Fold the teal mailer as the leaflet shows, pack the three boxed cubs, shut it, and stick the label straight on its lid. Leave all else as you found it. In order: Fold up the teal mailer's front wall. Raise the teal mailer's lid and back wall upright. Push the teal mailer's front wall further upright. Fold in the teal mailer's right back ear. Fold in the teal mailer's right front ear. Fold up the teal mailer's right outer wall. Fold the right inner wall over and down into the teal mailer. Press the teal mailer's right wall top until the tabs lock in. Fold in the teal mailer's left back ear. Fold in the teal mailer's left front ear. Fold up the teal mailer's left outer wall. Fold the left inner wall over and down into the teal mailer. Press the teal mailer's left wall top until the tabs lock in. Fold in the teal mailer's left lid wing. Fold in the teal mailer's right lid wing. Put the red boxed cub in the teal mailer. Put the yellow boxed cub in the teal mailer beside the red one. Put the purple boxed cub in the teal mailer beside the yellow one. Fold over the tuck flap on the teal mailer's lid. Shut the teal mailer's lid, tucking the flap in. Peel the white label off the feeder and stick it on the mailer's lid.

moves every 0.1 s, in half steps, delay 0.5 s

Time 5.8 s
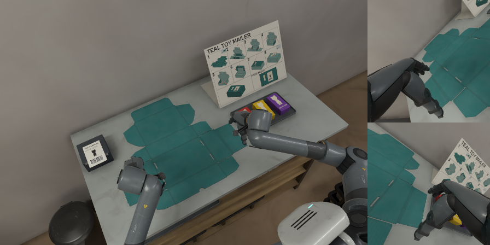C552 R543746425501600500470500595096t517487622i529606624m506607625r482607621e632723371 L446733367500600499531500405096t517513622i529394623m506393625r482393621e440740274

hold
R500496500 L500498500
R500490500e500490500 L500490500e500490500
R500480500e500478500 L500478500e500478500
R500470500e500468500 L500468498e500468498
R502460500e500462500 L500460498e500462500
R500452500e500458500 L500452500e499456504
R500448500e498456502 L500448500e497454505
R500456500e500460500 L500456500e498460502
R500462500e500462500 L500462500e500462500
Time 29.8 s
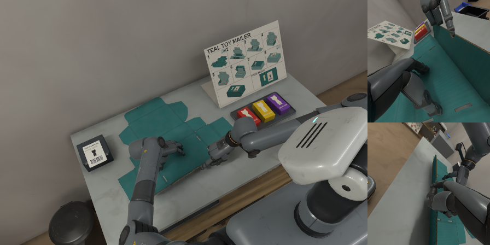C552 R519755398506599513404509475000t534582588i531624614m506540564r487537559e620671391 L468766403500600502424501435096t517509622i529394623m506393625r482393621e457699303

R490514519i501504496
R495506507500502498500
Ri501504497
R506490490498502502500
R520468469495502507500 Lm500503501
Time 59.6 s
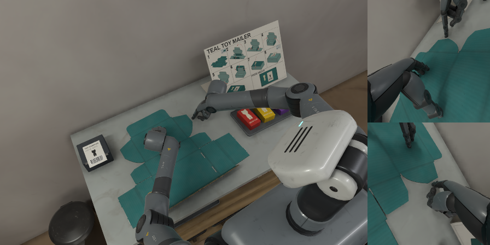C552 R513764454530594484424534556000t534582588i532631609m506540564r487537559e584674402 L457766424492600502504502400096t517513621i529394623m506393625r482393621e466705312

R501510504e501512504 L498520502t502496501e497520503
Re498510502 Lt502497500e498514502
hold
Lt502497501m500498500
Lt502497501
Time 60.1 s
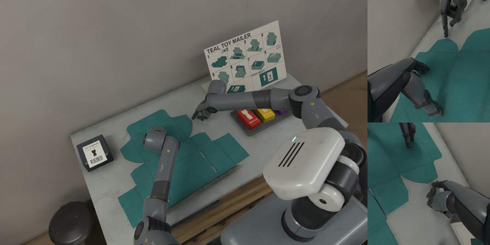C552 R513763454530594484424534556000t534582588i532631609m506540564r487537559e587678404 L457766424492600501504502400096t517511622i529394623m506392625r482393621e463714310

hold
hold
hold
hold
Lt501496501
R496508499500500492500
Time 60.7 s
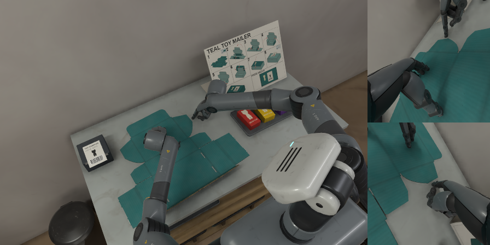C552 R513763454530594484424534556000t534582588i532631609m506540564r487537559e588679404 L457766424492600501504502400096t518511622i529394623m506393625r482393621e462716310

R484502491506500482500
R478502486506500482500 Lm500498500
R481508490499500496500
R486512493490498508500
R490516494484498518500 L500520500
R492518494481496523500
R492520494481494523500 L498520498
R490516492481492523500
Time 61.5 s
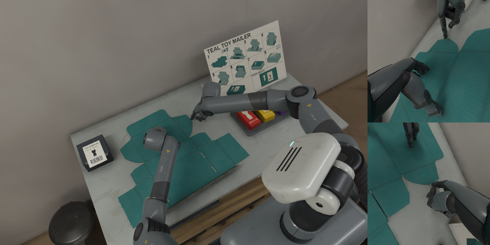C552 R511763452536592488427536558000t534582588i532630610m506540564r487537559e585679404 L457766424492600501504502400096t517511622i529394623m506393624r482393621e462716311

R490512492481492525500
R490506492482494522500
R492502492486494520500
R490496490492494518500 Lm500499501
R487492489495494513500 L502520498
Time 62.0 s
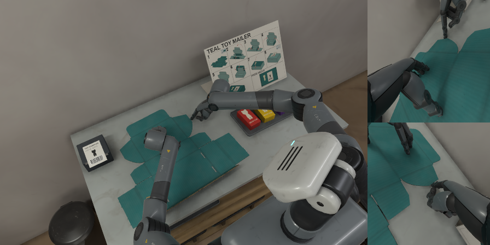C552 R511765453516595475421528555000t534582588i532629610m506540564r487537559e590682403 L457766424492600501504501400096t517511622i529394623m506392624r482393621e462716311

R487490489498494509500 L502520500
L502520500m500500501
hold
hold
Lt502497501
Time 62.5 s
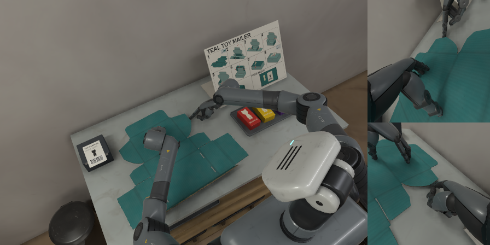C552 R510765452499594466417519553000t534582588i532630610m506540564r487537559e594685402 L456766424492600501504501400096t517511622i529394623m506392624r482393621e462716310

hold
Lt503497501
R488500490 Lt503496501
R480484484505494497500e503482505
R470468476513496495500e512468508 Lt503497500
R460462468519496492500
R458466468518494490500 Lt503497501
R481466488512488491500 Lm500501500
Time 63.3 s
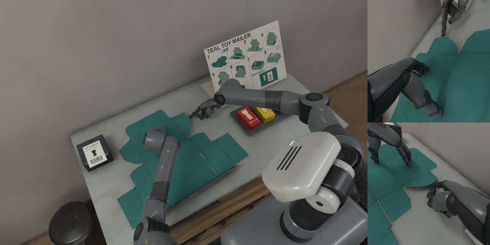C552 R510764452497594466417517553000t534582588i532630610m506540564r487537559e596685402 L456766424492600501505502400096t517511622i529394623m506393625r482393621e462716310

R511462514507482494500
R530454534510470500500
R533458540515462503500 L502520498
R521474528511474502500 L503520497
R507494511 Lt502497501m500501501
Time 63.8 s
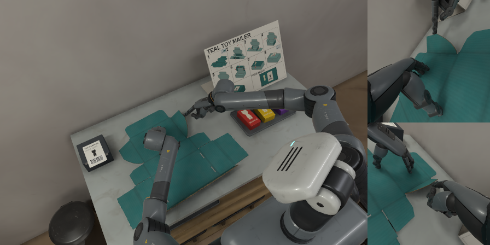C552 R504754447503598481418513555000t534582588i532631609m506540564r487537559e599678404 L456766424492600501504502400096t517511622i529394623m506392625r482393621e462715311

hold
hold
Lt502497500m500501501
Lt502498500
R497506505 Lt502497500
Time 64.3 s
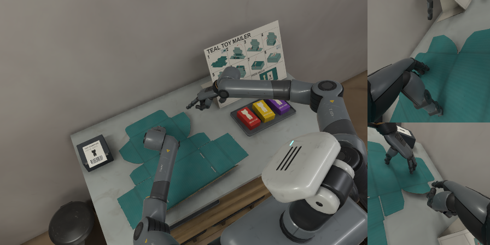C552 R510745454505599491407508537000t534582588i532631609m506540564r487537559e602673404 L456766424492600501504501400096t517511622i529394623m506392624r482393621e463715311

L502520498t502497501
R497506505 Lm500502501
hold
hold
hold
hold
